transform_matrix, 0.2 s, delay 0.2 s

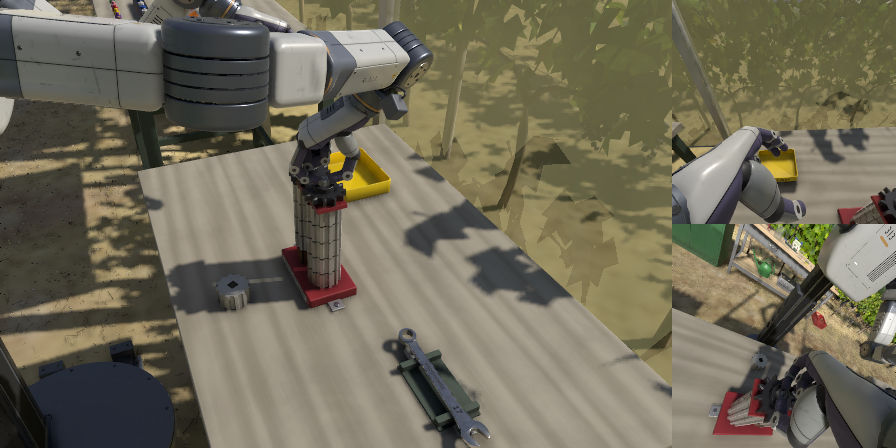R 541 -225 218, 0 1 -100, -94 35 0, 5, tips 19 33 106, 20 60 108, 6 45 63, -10 43 56, -22 42 51. L 574 41 292, 15 -56 -82, -97 -26 0, 72, tips 15 -3 124, 24 -90 125, 6 -90 125, -10 -40 66, -21 -39 60. Base. Camera 274 -877 677, 32 73 -61, 92 -40 1
right matrix: -0.346 -0.938 0.001 0.541 -0.938 0.346 0.008 -0.225 -0.008 0.001 -1.000 0.218; gripper: 0.005; thumb: 0.019 0.033 0.106; index: 0.020 0.060 0.108; middle: 0.006 0.045 0.063; ring: -0.010 0.043 0.056; little: -0.022 0.042 0.051
left matrix: 0.212 -0.966 0.146 0.574 -0.790 -0.258 -0.557 0.041 0.576 0.002 -0.818 0.292; gripper: 0.072; thumb: 0.015 -0.003 0.124; index: 0.024 -0.090 0.125; middle: 0.006 -0.090 0.125; ring: -0.010 -0.040 0.066; little: -0.021 -0.039 0.060
base: 0.000 0.000 0.000

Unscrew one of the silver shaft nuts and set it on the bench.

right matrix: -0.598 -0.801 -0.002 0.542 -0.801 0.598 -0.001 -0.226 0.002 0.001 -1.000 0.217; gripper: 0.016; thumb: 0.018 0.026 0.107; index: 0.017 0.068 0.108; middle: 0.006 0.043 0.069; ring: -0.010 0.041 0.060; little: -0.021 0.039 0.054
left matrix: 0.212 -0.966 0.146 0.574 -0.790 -0.257 -0.556 0.040 0.575 0.003 -0.818 0.292; middle: 0.006 -0.089 0.125; little: -0.020 -0.039 0.060
